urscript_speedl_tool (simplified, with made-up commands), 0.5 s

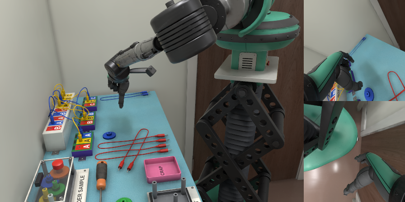R 457 869 1138, 64 73 -24, -63 68 37, 96, tips 15 -12 123, 21 106 124, 4 106 125, -13 107 122, -28 104 102. L -122 382 858, -14 97 18, 4 18 -98, 48, tips 15 -4 123, 15 -90 124, 6 -43 74, -10 -40 66, -21 -39 59. Base. Camera 1319, -1 42 91, 100 3 0

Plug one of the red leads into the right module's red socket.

right: speedl(in_tool([0.000, 0.000, 0.000, 0.00, 0.00, 0.00]), a=5)
right: rq_move(0)
right: set_thumb([0.000, 0.000, 0.000])
right: set_index([0.000, 0.000, 0.000])
right: set_middle([0.000, 0.000, 0.000])
right: set_ring([0.000, 0.000, 0.000])
right: set_little([0.000, 0.000, 0.000])
left: speedl(in_tool([0.204, 0.089, 0.089, 0.07, 0.87, -0.13]), a=5)
left: rq_move(128)
left: set_thumb([0.000, 0.000, 0.000])
left: set_index([0.000, 0.000, 0.000])
left: set_middle([0.000, 0.000, 0.000])
left: set_ring([0.000, 0.000, 0.000])
left: set_little([0.000, 0.000, 0.000])
set_base([0.000, 0.000, 0.000])
